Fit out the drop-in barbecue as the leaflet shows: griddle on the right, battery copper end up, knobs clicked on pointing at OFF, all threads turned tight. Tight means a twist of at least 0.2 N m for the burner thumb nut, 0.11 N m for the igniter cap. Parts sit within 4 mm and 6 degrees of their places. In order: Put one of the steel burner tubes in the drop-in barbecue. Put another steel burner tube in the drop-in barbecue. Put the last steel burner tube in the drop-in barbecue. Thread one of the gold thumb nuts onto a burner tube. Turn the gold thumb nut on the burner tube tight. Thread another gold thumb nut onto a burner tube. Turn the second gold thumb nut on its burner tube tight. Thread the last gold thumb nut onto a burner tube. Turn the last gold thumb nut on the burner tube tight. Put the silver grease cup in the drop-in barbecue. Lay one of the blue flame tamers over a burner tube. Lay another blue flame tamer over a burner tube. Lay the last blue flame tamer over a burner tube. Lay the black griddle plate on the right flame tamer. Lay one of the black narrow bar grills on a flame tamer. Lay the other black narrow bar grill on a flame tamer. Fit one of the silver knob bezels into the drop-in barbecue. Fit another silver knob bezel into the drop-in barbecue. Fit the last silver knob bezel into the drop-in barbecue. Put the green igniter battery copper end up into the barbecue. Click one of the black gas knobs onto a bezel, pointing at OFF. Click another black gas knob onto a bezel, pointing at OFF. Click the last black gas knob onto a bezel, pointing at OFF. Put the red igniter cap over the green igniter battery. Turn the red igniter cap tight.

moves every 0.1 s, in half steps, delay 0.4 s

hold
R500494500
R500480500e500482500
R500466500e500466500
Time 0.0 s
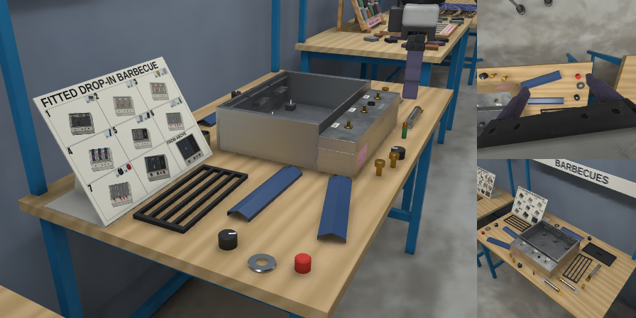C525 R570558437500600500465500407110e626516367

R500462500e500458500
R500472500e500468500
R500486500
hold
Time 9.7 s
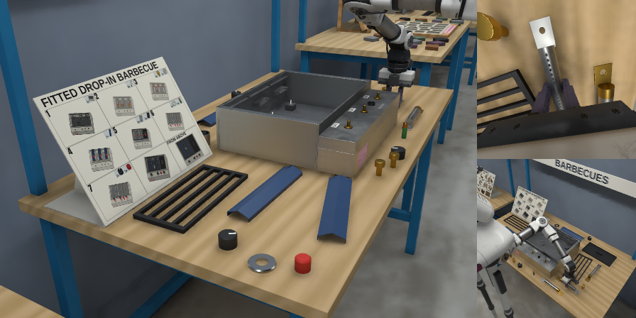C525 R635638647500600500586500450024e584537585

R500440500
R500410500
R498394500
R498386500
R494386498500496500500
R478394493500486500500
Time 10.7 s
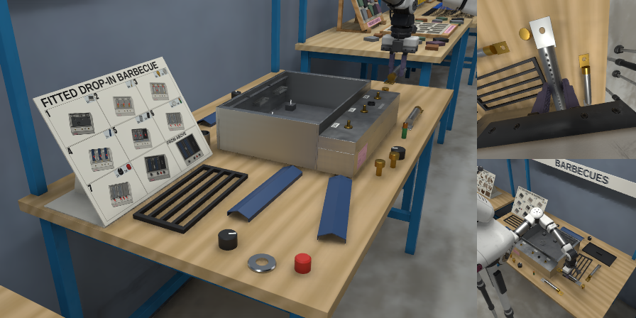C525 R633604646500600501588500453024e583517576

R393496465498432500500
R393502465500432500500
R393504465500434500500
R391510465500434502500
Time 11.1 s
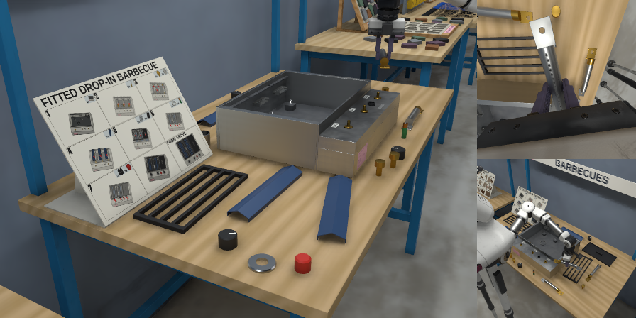C525 R615594640500600500600500491024e578514560

R391512465500434502500
R393516463500434500500
R397520465500434500500
R401528467498438500500
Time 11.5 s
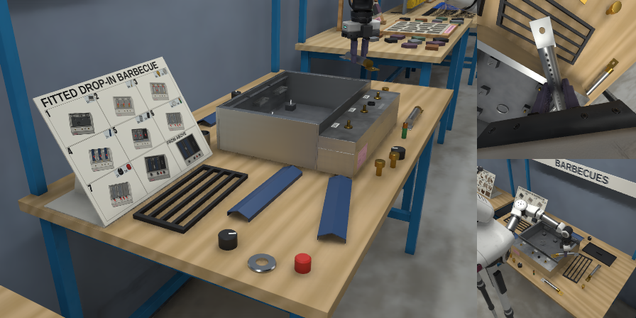C525 R592595633501600500592499539024e576514546

R413536470498446500500
R445550481500466502500
R480560493500486502500
R498560500
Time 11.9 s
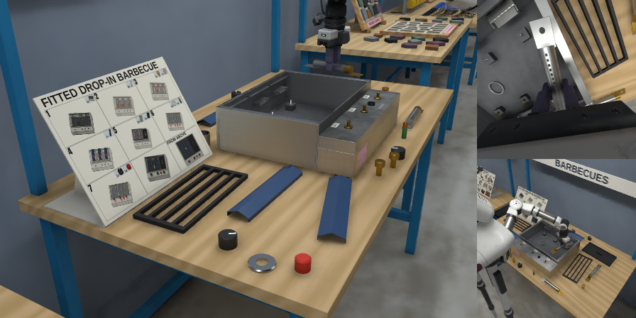C525 R570600625501600500564499577024e575515538

R502554502
R502532500
hold
R500498500
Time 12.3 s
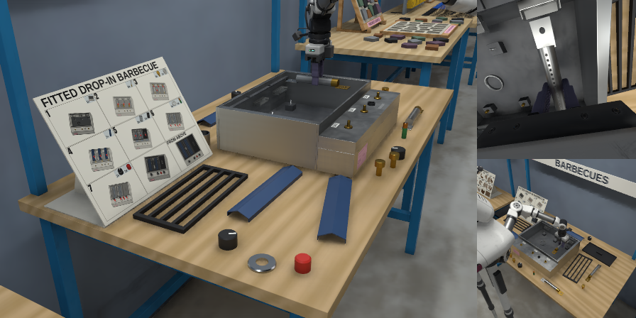C525 R563611623500600500550500586024e574522539

hold
hold
hold
hold
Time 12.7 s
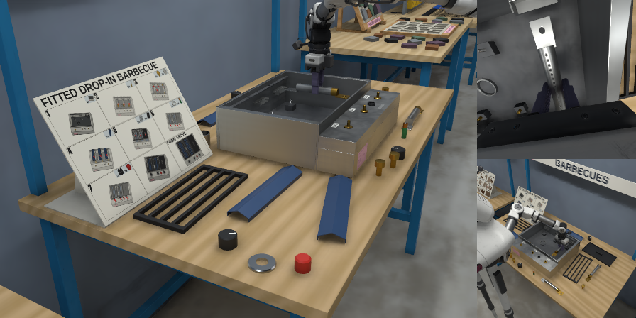C525 R563616623500600500551500586024e573524539

R500514500
R500530502
R500540502
R500536502
R500530500
R500524498
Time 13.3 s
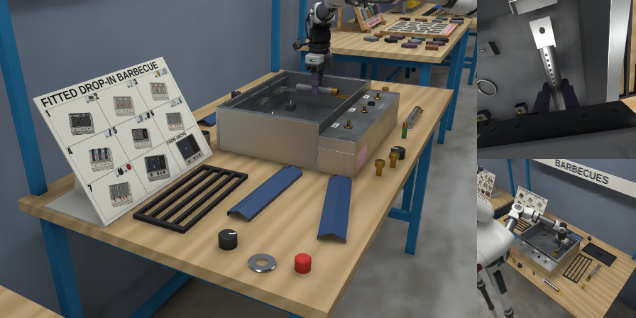C525 R563618623500600500551500586024e573526540

R500522498
R500520500
R500512500
hold
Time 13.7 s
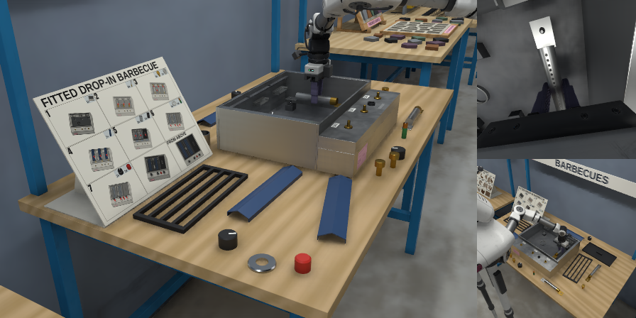C525 R563625623500600500551500586024e572529541

R500502500
hold
hold
R500504500500500500512
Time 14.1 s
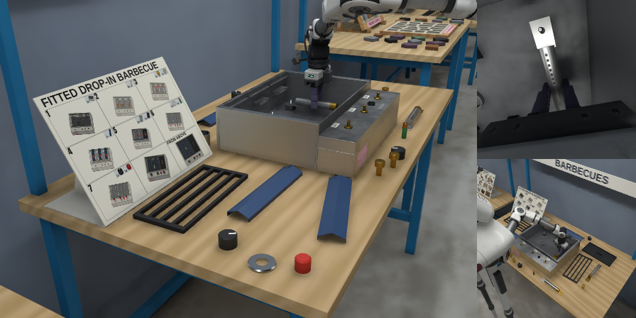C525 R563628623500600500551500586024e572531542

hold
hold
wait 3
R500482500
R500456500
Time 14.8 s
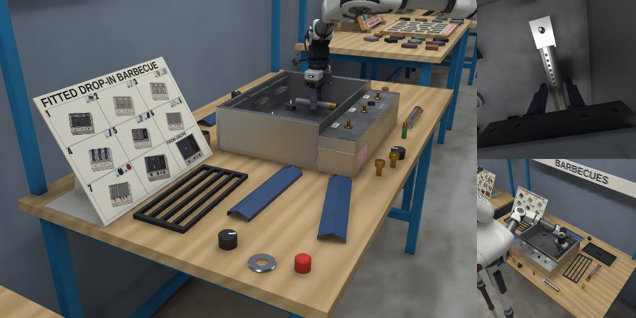C525 R563629623500600500551500586036e572531542

R500424500
R500400500
R506394510500512500500
R517406526500534500500
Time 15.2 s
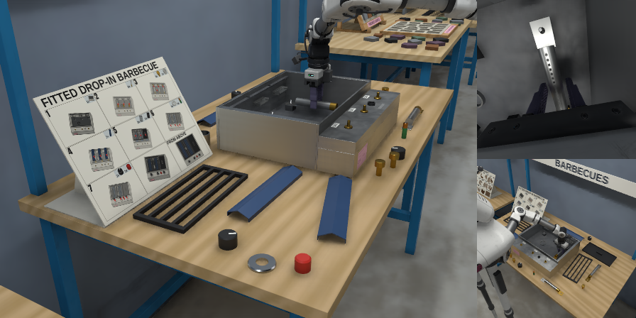C525 R563625623500600500551500586036e572529541

R529436543500558500500
R538472559500580500500
R544498569498592500503
R546506571500594500500
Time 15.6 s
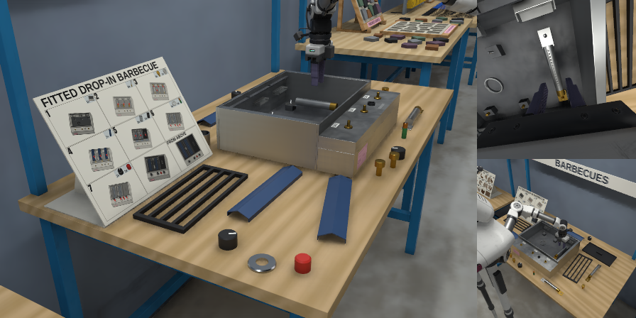C525 R564606624500600500556500583036e574520539

R546510571500594500500
R544514571500594500500
R546518571500596500500
R546522571500596500500
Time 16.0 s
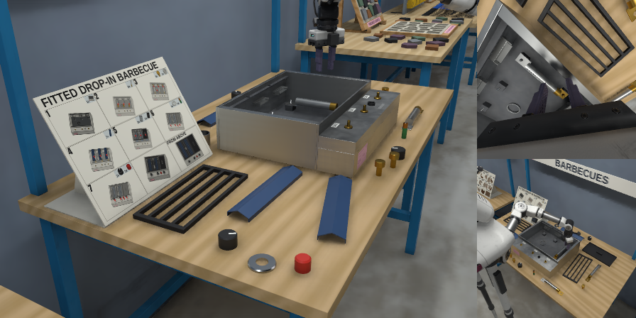C525 R573601639500600500595500530036e575521551

R546524569500594500500
R546526569500594500500
R546526569502596500503
R546526571502596500500
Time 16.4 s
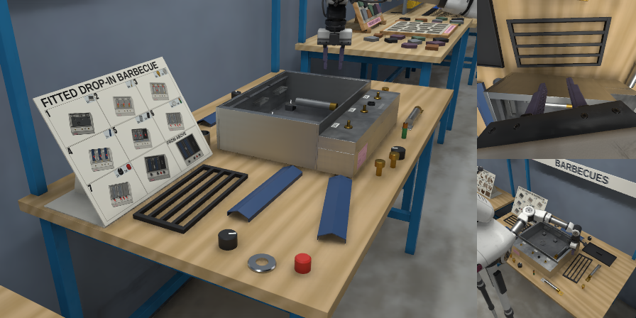C525 R583604654500600500592500462039e577527565

R546526571500594500504
R546526571500594500500
R544526569500596500500
R544526569502596500500
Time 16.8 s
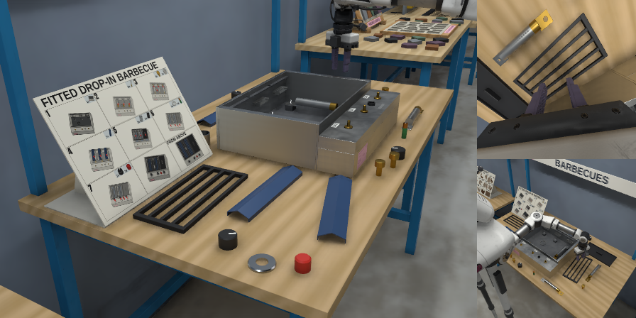C525 R591609667500600500554500416039e580532576

R540528561502584502500
R531534545500564502500
R519530528500540500500
R508516512500518500500
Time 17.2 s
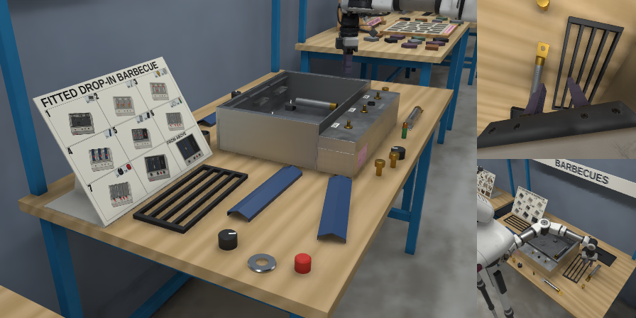C525 R602615683500600500480500402043e591540595

hold
hold
hold
hold
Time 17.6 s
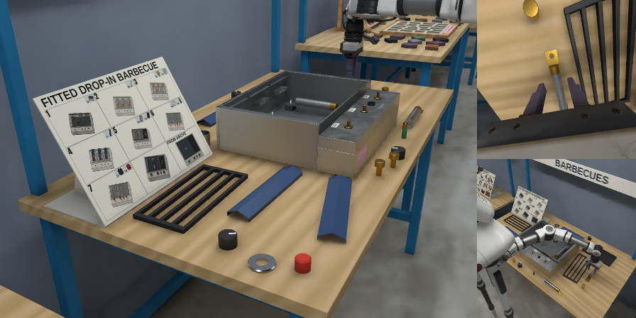C525 R606621690500600500449500414043e597545602

R486512508
R470524519
R457538527
R453546529
R465552521502500500500
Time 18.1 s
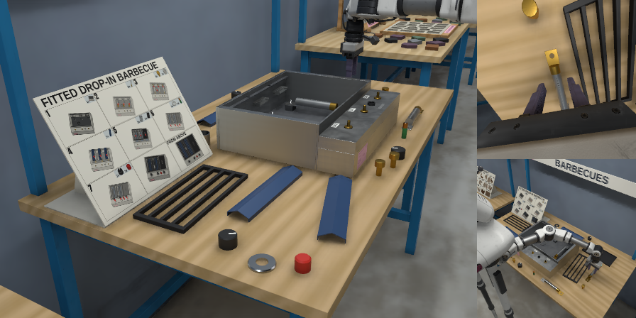C525 R606620690500600500449500414043e598545602

R482556510
R494548502
R500534502
R500518500
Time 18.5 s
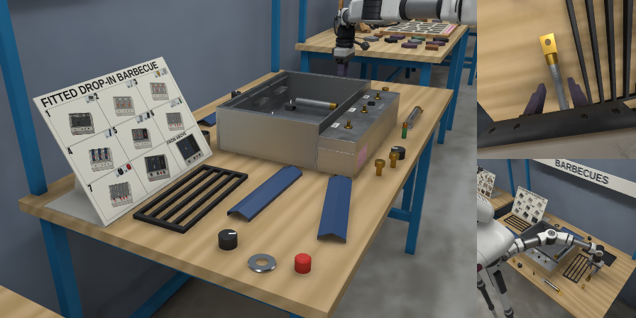C525 R597629696500600500449500414043e605552608

R500506500
hold
R500500500500500500460
R500500500500500500460
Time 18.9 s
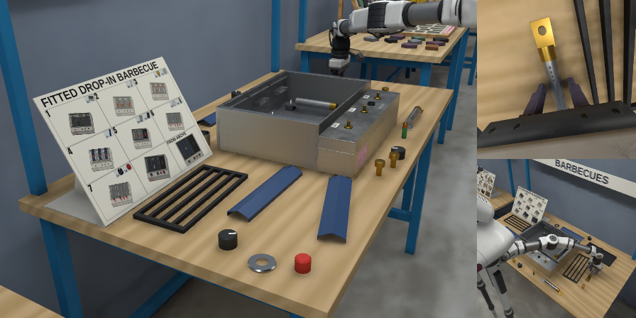C525 R596637697500600501449501414043e608557609

R500500500500500500460
hold
R500500500500500500468
hold
hold
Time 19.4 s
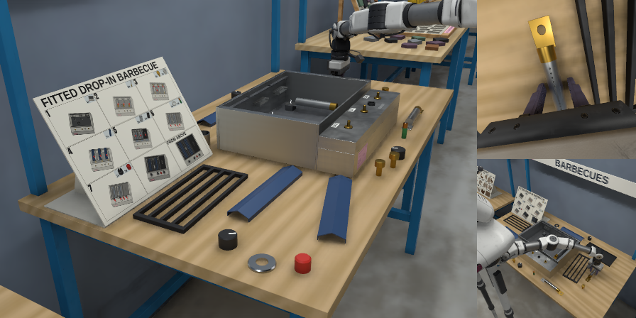C525 R596638697500600501449501414039e608557609

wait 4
R500474500
R500448500
R498420500
R500408500
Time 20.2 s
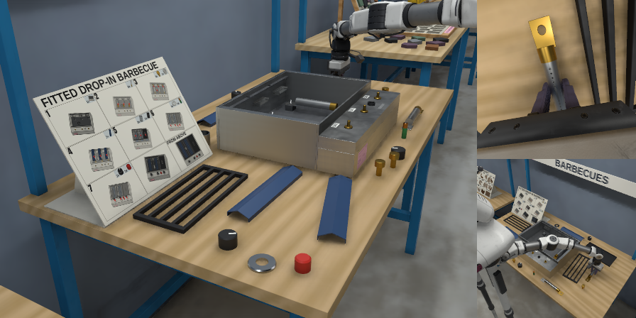C525 R596638697500600501449501414024e607557609

R498400500
R500400500
R500400500
R500404500
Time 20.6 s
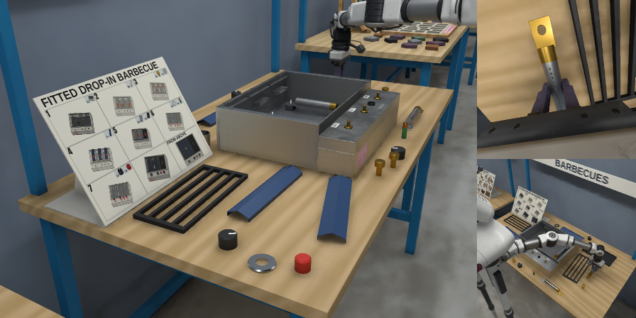C525 R596623696500600501449501414024e603549607

R500418500
R500436500
R500464500
hold
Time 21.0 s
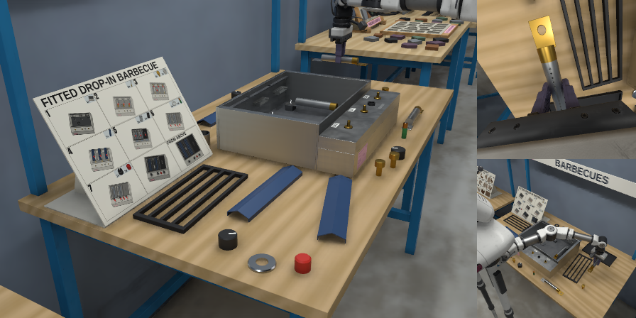C525 R596603696500600501449501414024e601538606

hold
R500500502
hold
hold
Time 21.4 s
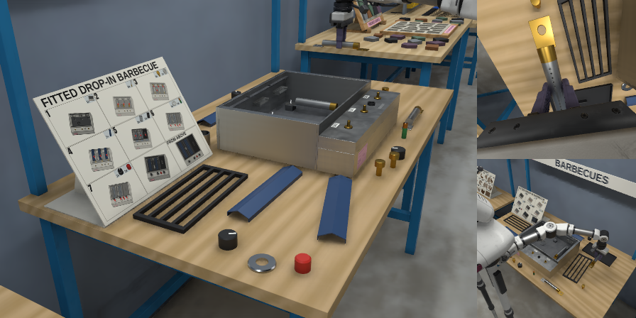C525 R596594696500600501449500414024e601533606

hold
B500503500
B499507500
B499512500
B498516500
